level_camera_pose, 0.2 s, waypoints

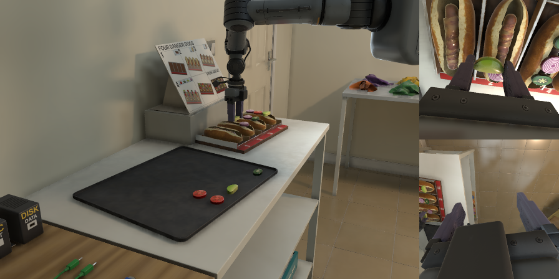R 719 6 1696, 0 100 0, 97 0 -24, 94. L 104 429 1565, 0 100 0, 57 0 82, 51. Base. Camera 529, 0 32 95, 100 0 0
R680501674500600500597500476094 L526607641500600500557500582051 B500500500

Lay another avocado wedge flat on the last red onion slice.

L527608647500600500557500582050
